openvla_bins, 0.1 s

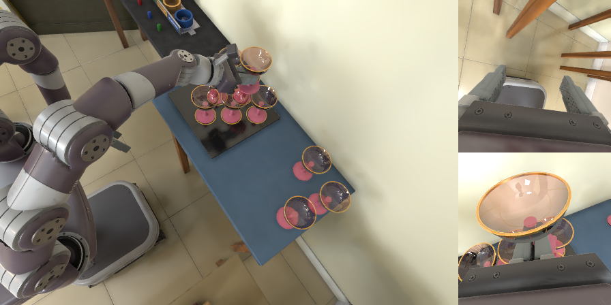R 66 -218 687, 81 -9 59, 34 88 -33, 9. L -427 -43 941, 44 39 81, 60 54 -59, 94. Base. Camera 1515, 9 -38 -92

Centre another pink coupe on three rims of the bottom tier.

128 130 133 128 128 128 16 128 128 128 128 128 128 255 128 128 128
